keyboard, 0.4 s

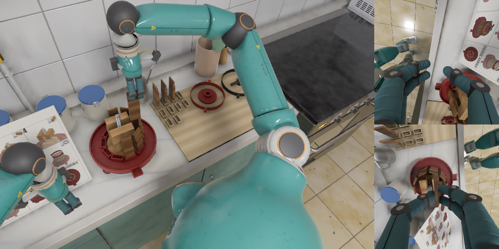R -120 588 532, -1 100 -2, 41 -1 -91, 2, tips 0 -9 145, 12 10 146, -12 10 146. L -269 702 259, 4 100 8, -64 -4 77, 22, tips 0 20 145, 12 -19 147, -12 -19 146. Base. Camera 924, 5 81 58, 100 -6 0

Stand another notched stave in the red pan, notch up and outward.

R> a55 f6 s61 k1 e25 l1 x2
